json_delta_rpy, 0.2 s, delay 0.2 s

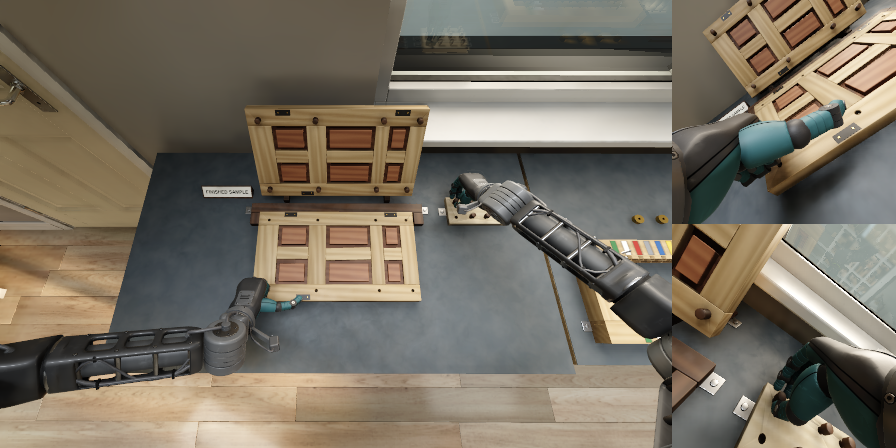R 582 -349 39, 0 -1 -100, 100 0 0, 12, tips 16 32 124, 24 59 125, 6 58 126, -10 40 66. L 306 182 36, 1 0 -100, -100 1 -1, 0, tips 109 -41 66, 20 -42 64, 5 -40 64, -10 -38 59. Base. Head 0 69. Camera 216 0 786, 36 0 -93, 0 -100 0

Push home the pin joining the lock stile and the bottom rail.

{"right": {"grip": 0.00, "thumb": {"thumb_x": 0.8, "thumb_y": -1.9, "thumb_z": 0.3}, "index": {"index_x": -0.1, "index_y": 1.6, "index_z": 0.3}, "middle": {"middle_x": 0.0, "middle_y": 1.1, "middle_z": -0.6}}, "left": {"position": {"x": -0.5, "y": 0.1, "z": -3.4}, "middle": {"middle_x": 1.0, "middle_y": -0.8, "middle_z": 0.3}}}
